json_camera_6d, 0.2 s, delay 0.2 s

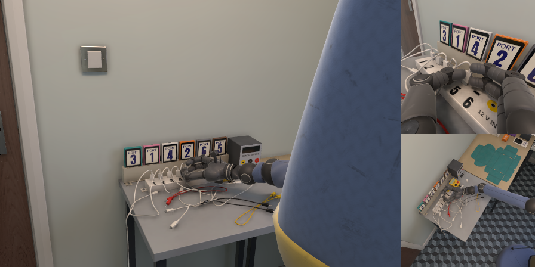R -59 134 1323, -87 -3 50, 47 -38 80, 5, tips 0 -15 160, 15 12 161, -15 12 159. Base. Camera 602, 4 -95 -31
{"arm": {"position": [-0.059, 0.134, 1.323], "rotation": [-0.169, -0.924, -0.342, 0.470, -0.381, 0.796], "gripper": 0.005, "thumb": [0.000, -0.015, 0.160], "index": [0.015, 0.012, 0.161], "middle": [-0.015, 0.012, 0.159]}, "base": [0.000, 0.000, 0.000]}

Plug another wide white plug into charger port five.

{"arm": {"position": [-0.057, 0.139, 1.318], "rotation": [-0.157, -0.902, -0.403, 0.482, -0.426, 0.766], "gripper": 0.000, "thumb": [0.000, -0.004, 0.152], "index": [0.015, 0.003, 0.156], "middle": [-0.015, 0.003, 0.156]}, "base": [0.000, 0.000, 0.000]}
